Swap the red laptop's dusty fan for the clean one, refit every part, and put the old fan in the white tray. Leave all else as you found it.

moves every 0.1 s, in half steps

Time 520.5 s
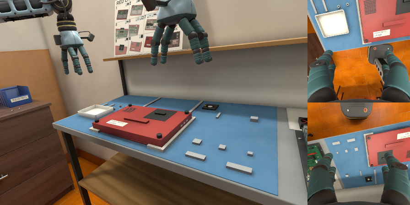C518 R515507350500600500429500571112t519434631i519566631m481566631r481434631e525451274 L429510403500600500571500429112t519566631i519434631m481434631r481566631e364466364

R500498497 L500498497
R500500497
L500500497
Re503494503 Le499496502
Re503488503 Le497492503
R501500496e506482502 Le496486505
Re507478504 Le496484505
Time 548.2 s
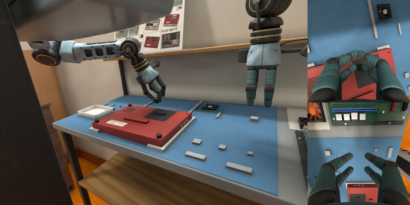C518 R565537349500600501443500418026t519479631i519521631m481521631r481479631e593449286 L500546414542589515563483424000t519505631i519492631m481488631r481515631e404489408

L404498494534528445500
L419498491529524454500
L440498488523522465500e421444461
L458500489517518473500e439482448
L466502491516514477500e446510433
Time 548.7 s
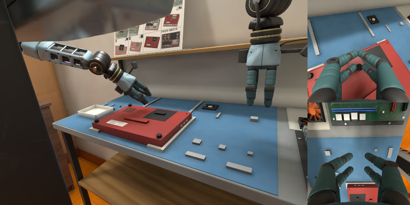C518 R565537349500600500443500418026t519479631i519521631m481521631r481479631e593449286 L488545413566572521547482414000t519505631i519492631m481488631r481515631e381476399

L463504495516510480500e447522416
L449506500523510475500e444524395
L432508501531512466500e442516381
L415512503538512459500
L407514504542512454500
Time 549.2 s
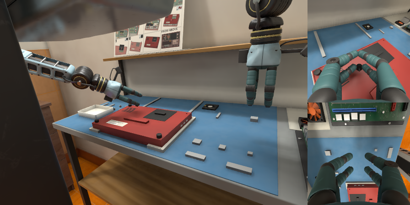C518 R565537349500600501443500418026t519479631i519521631m481521631r481479631e593449286 L477546412583550525534489407000t519505631i519492631m481488631r481515631e370479379

L412518503541510459500
L433522503531506468500e492508460
L457522499521502481500e501512480
L478516498512500489500
hold
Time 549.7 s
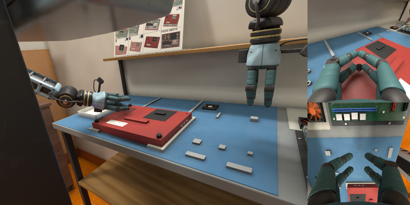C518 R565537350500600500443500418026t519479631i519521631m481521631r481479631e593449286 L466549413591530528530500405000t519505631i519492631m481488631r481515631e367480370

hold
L498498499500500500500
hold
hold
L501506498
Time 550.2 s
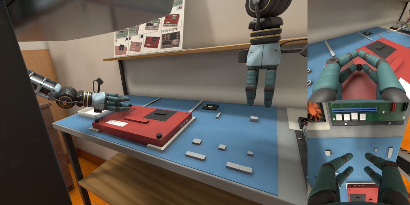C518 R565537349500600500443500418026t519479631i519521631m481521631r481479631e593449286 L466549413591529528530500405000t519505631i519492631m481488631r481515631e367480370

L501514498
L500516497e507508511
L498514499
hold
hold
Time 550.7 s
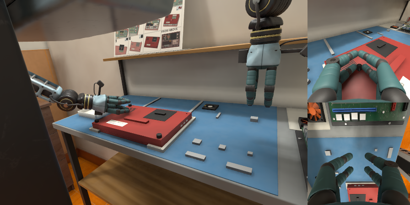C518 R565537349500600500443500418026t519479631i519521631m481521631r481479631e593449286 L466552413591529528530500405000t519505631i519492631m481488631r481515631e368482372

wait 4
L500500497
hold
hold
hold
L501498498t500500499i500501499m500503499r500497499
Lt500508501i500494500m500498500r500501500
Lt500515500i500488500m500492500r500505500
Lt500516500i500487500m500491500r500506500
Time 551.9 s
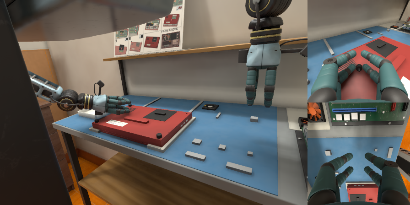C518 R565537349500600500443500418026t519479631i519521631m481521631r481479631e593449286 L466552413591529528530500405009t519512631i519487631m481485631r481517631e368482372

Lt500510500
Li500495500
Li500499500
hold
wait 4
L498498499e501494511
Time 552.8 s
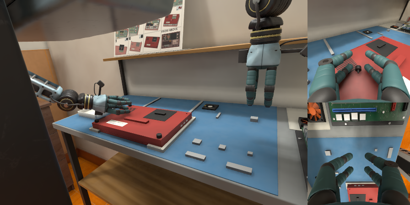C518 R565537349500600500443500418026t519479631i519521631m481521631r481479631e593449286 L466552413591529528530500405027t519522631i519479631m481478631r481522631e368482372

L498496499e500490516
L498492499
L500484497
L498476499499500504500e492472516
L497468497497500513500e487454523
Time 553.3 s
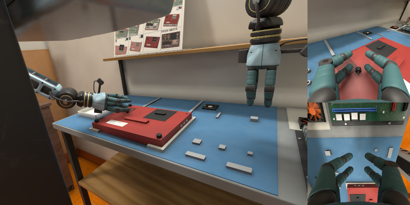C518 R565537349500600500443500418026t519479631i519521631m481521631r481479631e593449286 L466549413591531528530500405027t519522631i519479631m481478631r481522631e368479374

L497472497492500529500e486442527
L498482496485500547500
L501492493481502562500
L498498493477502569500
L495500493477502572500
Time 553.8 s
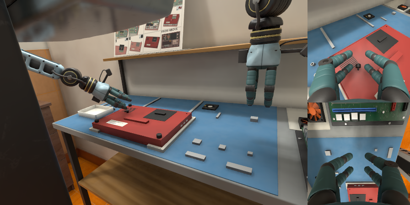C518 R565537349500600500443500418026t519479631i519521631m481521631r481479631e593449286 L466548413574564522529500404027t519522631i519479631m481478631r481522631e365471376

L494500495476500574500e522524533
L494504495478500575500e536526563
L491506498478500575500e553540577
L489508501479500576500e568564571
L490506502478500575500
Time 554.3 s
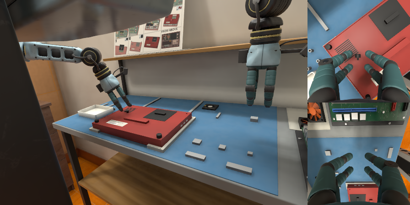C518 R565537350500600500443500418026t519479631i519521631m481521631r481479631e593449286 L464550412532594510530500405027t519522631i519479631m481478631r481522631e373478386

L494504498481500567500
L499502494483502556500
L501502496487502541500
hold
hold
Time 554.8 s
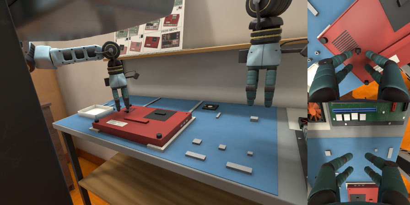C518 R566537349500600500443500418026t519479631i519521631m481521631r481479631e593449286 L463551411501600500529500404027t519522631i519479631m481478631r481522631e387492393

hold
hold
hold
Li500499500
Lt500507502i500492502m500493502r500507502
Lt500522504i500477504m500478504r500522504
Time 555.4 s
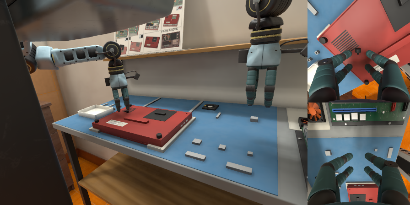C518 R565537349500600500443500418026t519479631i519521631m481521631r481479631e593449286 L463551411500600500529500404035t519526632i519475632m481475632r481525632e388493393

Lt500535502i500464502m500464502r500536502
Lt500535498i500464498m500463498r500537498
Lt500523496i500475496r500526496
Li500487497
hold
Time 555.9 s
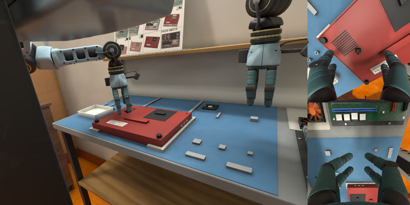C518 R565537349500600501443500418026t519479631i519521631m481521631r481479631e593449286 L463551411500600500529500404112t519565631i519435631m481435631r481565631e388493393

hold
L498498499499500507500t500493500i500507500m500506500r500494500
L500498500497500513500t500488500i500512500m500511500r500488500
L500496500495500519500t500489500i500512500m500511500
L501496498494500521500t500489499i500511499m500510499r500490499
L501496498492500522500t500489500i500511500m500510500r500490500e540514520
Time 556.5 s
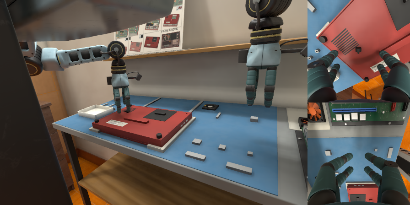C518 R565537349500600500443500418026t519479631i519521631m481521631r481479631e593449286 L462551412491600497530500404088t519552631i519447631m481446631r481553631e393495394

L501496498492500522500t500489494i500511494m500511497r500489497e543506527
L498498499494500523500t500487487i500512488m500511491r500488491e540498533
L498498499493500525500t500484482i500517482m500514485r500486485e542494534
L498498499493500525500t500487486i500514485m500515484r500485484e542492534
L500498500493500525500t500490490i500511489m500513487r500488487e543490533
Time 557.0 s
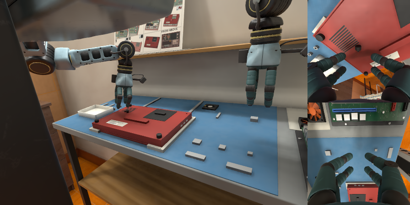C518 R565537349500600500443500418026t519479631i519521631m481521631r481479631e593449286 L462550411477597493529500404049t519532616i519466618m481463621r481536621e401495400

L500498500494498523500t500493495i500509493m500510490r500491490e542490531
L500500500494498523500t500498497m500508494r500492494e541490528
L498500499494500523500t500497499i500502498m500502497r500498497e543488527
L498500499491500524500i500502499m500503499r500497499e544488525
L498500499491500524500t500496499i500505498m500503499r500497499e544488525
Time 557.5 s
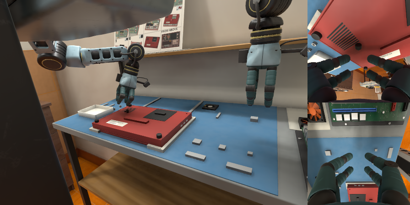C518 R565537349500600501443500418026t519479631i519521631m481521631r481479631e593449286 L462550411461591488530500405030t519523609i519477609m481476609r481524609e409493406

L499502502494498523500t500499500i500501500m500501500r500499500e544488523
L500502500494500523500m500501500r500499500e544486523
L500502500494500521500e541482523
L500502497494500521500t500501500e541480523
L498502499495500519500e538480520
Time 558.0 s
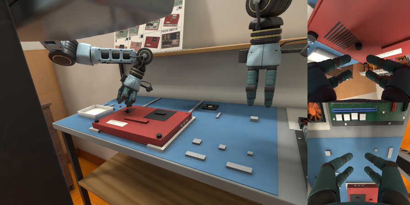C518 R565537349500600500443500418026t519479631i519521631m481521631r481479631e593449286 L462551411446583483530500405027t519521609i519478609m481478609r481522609e417490411

hold
hold
hold
L498500499
hold
hold
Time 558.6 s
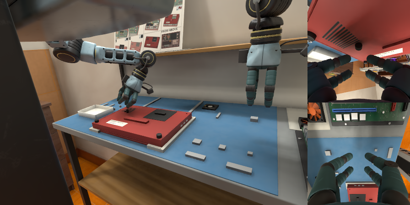C518 R565537349500600501443500418026t519479631i519521631m481521631r481479631e593449286 L462551411441578481530500405028t519522609i519478609m481478609r481522609e421489412

L498516499e507496504
L497530500e512494504
L497536500e513492506
L497530500e513494506
L498520499
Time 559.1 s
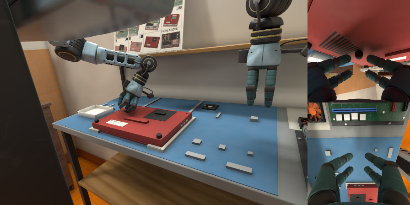C518 R565537349500600500443500418026t519479631i519521631m481521631r481479631e593449286 L461557412440578481530500405028t519522609i519478609m481478609r481522609e422488413

hold
hold
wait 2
Lt500495500i500505500m500505500r500495500
hold
Lt500495500i500505500m500505500r500495500
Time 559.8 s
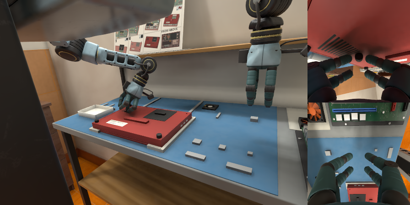C518 R565537349500600501443500418026t519479631i519521631m481521631r481479631e593449286 L462557412441578482530500405021t519519609i519481609m481481609r481519609e423487413

Lt500495500i500505500m500505500r500495500
Lt500495500i500505500m500505500r500495500
Lt500495500i500505500m500505500r500495500
Lt500495500i500505500m500505500r500495500
Lt500501500i500499500m500505500r500495500
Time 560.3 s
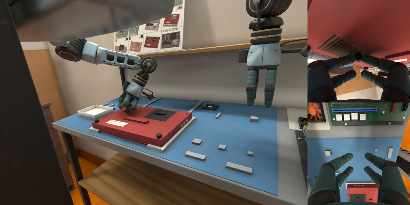C518 R565537349500600501443500418026t519479631i519521631m481521631r481479631e593449286 L462557412441578482530500405010t519512609i519486610m481488609r481512609e423487413

Li500499499m500505500r500495500
Lm500505500r500495500
Lm500505500r500495500
Lt500498499i500503499m500501499r500499499
Lt500496498i500506497m500504496r500497496
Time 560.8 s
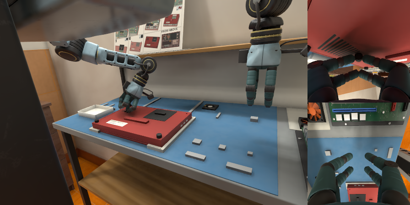C518 R565537349500600501443500418026t519479631i519521631m481521631r481479631e593449286 L462557412441578482530500405013t519514609i519485609m481493610r481507610e423487413

Lt500494497i500509495m500506494r500494494
Li500507496m500505496r500495496
hold
Lm500505497r500495497
Li500507496
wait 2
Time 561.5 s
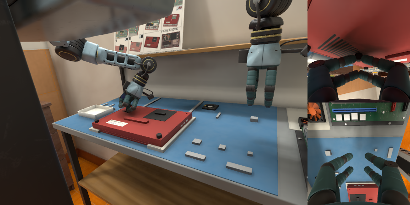C518 R565537349500600501443500418026t519479631i519521631m481521631r481479631e593449286 L462557412441578482530500405008t519512608i519488608m481494608r481506608e423487413

L498490499501500496500
L498482499503500490500e481478510
L498480499510498469500e446462513
L496486499517498447500m500505496r500494496
L495492496521498430500t500497499i500504498m500507496r500493496
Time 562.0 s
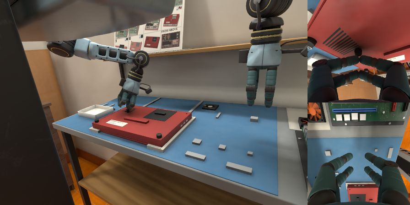C518 R566537349500600500443500418026t519479631i519521631m481521631r481479631e593449286 L462555412457589487531501405000t519508606i519494605m481494608r481506608e415483415

L495496496525500422500t500498503i500501504m500502502r500498502
L497500497520500434500t500498503i500501504m500501501r500498501
Lt500497502i500502503m500502500
Lt500499499i500501499m500504497r500496497
L501500498501500493500t500497497i500505496m500508495r500492495
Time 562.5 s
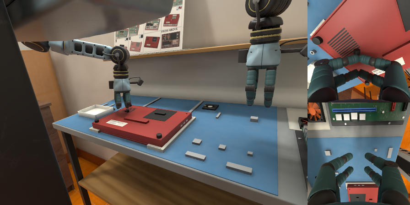C518 R565537349500600501443500418026t519479631i519521631m481521631r481479631e593449286 L462556412489599497531500405000t519507609i519494609m481494610r481506610e396476411

Li500503497m500506496r500494496
Lt500498499i500502499m500504497r500496497
Lt500499499
L498504499501500496500t500500499i500501500m500502498r500498498
L497522497504500485500t500505500i500495500m500496499r500504499
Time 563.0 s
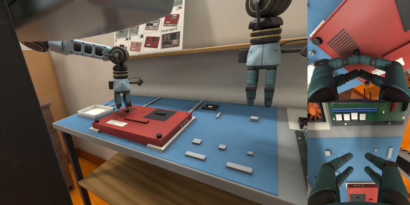C518 R565537349500600501443500418026t519479631i519521631m481521631r481479631e593449286 L462556412491600497531500405000t519507609i519494609m481494610r481506610e396475411

L497534497508500478500t500512500i500488500m500487499r500513499
L497530497t500514500i500484500m500484499r500516499
L497516497i500487501r500513500
Lt500505500i500488503
Li500496501m500497500
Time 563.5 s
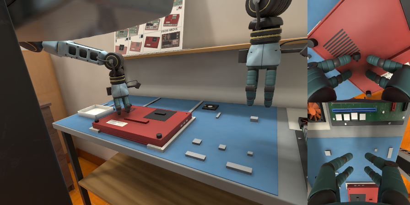C518 R565537349500600501443500418026t519479631i519521631m481521631r481479631e593449286 L462561412499600500531500405027t519522609i519478608m481478609r481522609e392475409

Lr500501500
L500496497
L500492497i500501500m500501500r500499500
L498486499
L498474499
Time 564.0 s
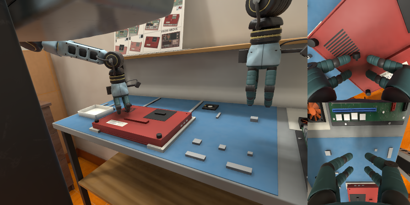C518 R565537349500600501443500418026t519479631i519521631m481521631r481479631e593449286 L462559412500600500531500405028t519522609i519478609m481478609r481522609e392474409

L498468499
L498474499
hold
hold
hold
hold
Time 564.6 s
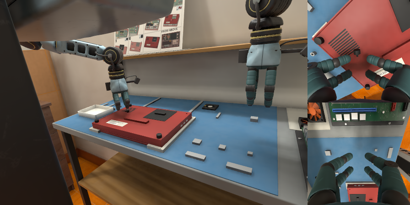C518 R565537349500600500443500418026t519479631i519521631m481521631r481479631e593449286 L462556412500600500531500405028t519522609i519478609m481478609r481522609e391473409

L500482497
L500468497
L498470499
hold
hold
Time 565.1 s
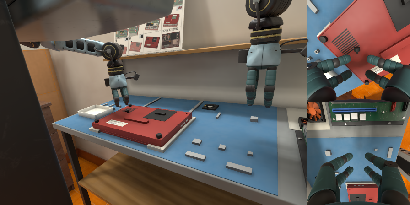C518 R565537349500600501443500418026t519479631i519521631m481521631r481479631e593449286 L462552412500600500531500405028t519522609i519478609m481478609r481522609e390471409

hold
L501498498
hold
Lt500502503i500499503m500498503r500502503
Lt500511513i500489513m500489513r500511513
Lt500525520i500473521m500473521r500527521
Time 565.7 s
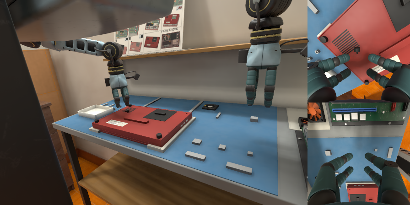C518 R565537349500600500443500418026t519479631i519521631m481521631r481479631e593449286 L462551412500600500531500405034t519526614i519475613m481475613r481525613e390471409

Lt500537518i500465519m500464519r500535518
Lt500531509i500468510m500468510r500532510
Li500479503m500479502r500521502
Lt500507500
Lt500502500
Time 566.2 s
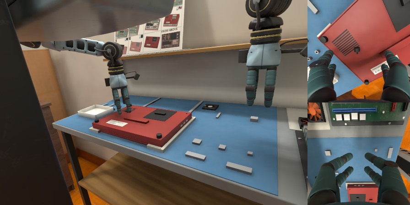C518 R565537349500600500443500418026t519479631i519521631m481521631r481479631e593449286 L462551412500600500531500405112t519565631i519435631m481436631r481564631e390471409

hold
L498498499499500502500t500488500i500512500m500513500r500487500
L500496500496500507500i500512500
L502496501495498516500t500490499i500510499m500512500r500488500
L504494501492498519500t500490499i500510499m500511500r500489500
L504494501492498522500t500489500i500511500m500512500r500488500
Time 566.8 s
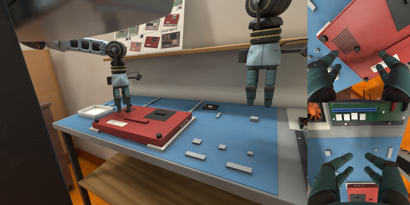C518 R565537349500600500443500418026t519479631i519521631m481521631r481479631e593449286 L462551412492600496532499405084t519550631i519449631m481451631r481549631e393473410

L504492501492498522500t500488500i500512500m500512500r500488500
L504494501492496522500t500488500i500512500m500511500r500489500
L503494500491496524500t500489500i500511500m500511500r500489500
L504494501491496524500t500488500i500512500m500512500r500488500
L504494501491498524500t500488500i500512500m500512500r500488500
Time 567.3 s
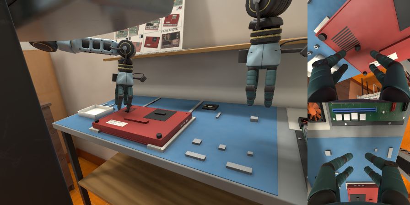C518 R565537349500600501443500418026t519479631i519521631m481521631r481479631e593449286 L463550412476597490534499406049t519531631i519466631m481468631r481532631e401476413

L504496501491498524500t500488500i500512500m500512500r500488500
L504496501491498524500t500495500i500512500m500505500r500494500
L504496501492498522500t500495500i500506500m500506500r500494500
L504498501494496523500t500499499i500501499m500502499r500498499
L504498501494496523500t500492498i500509497m500511497r500489497
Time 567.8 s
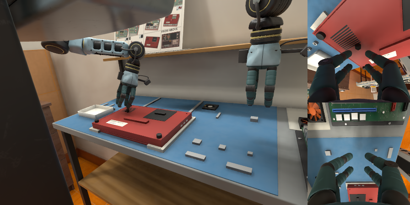C518 R565537349500600501443500418026t519479631i519521631m481521631r481479631e593449286 L464549413461590484536499407028t519521631i519477631m481477631r481522631e410479415

L504498501493498525500t500499500i500502500m500501500r500498500
L503498500492498522500t500494499i500510498m500509498r500491498e551500510
L503500500492498522500t500502501i500498501m500498501r500503501
L502500501494498521500r500503501e544492510
L502500501495498519500
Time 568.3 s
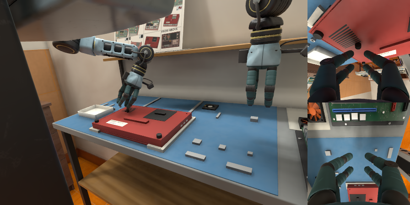C518 R565537349500600501443500418026t519479631i519521631m481521631r481479631e593449286 L464549413448583478538499407021t519519631i519482630m481481630r481518630e420480417

L502498501496498515500
Lt500501500
hold
hold
hold
L498512499500500500500e512492504
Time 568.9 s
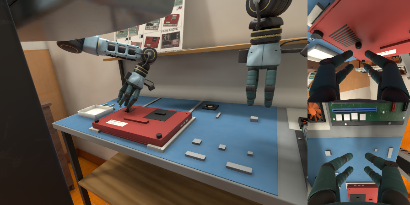C518 R565537349500600501443500418026t519479631i519521631m481521631r481479631e593449286 L464549413443579476538500408025t519521631i519480631m481480631r481520631e424480417

L498524499e519490505
L497530500e520494504
L499526502500500500500
hold
hold
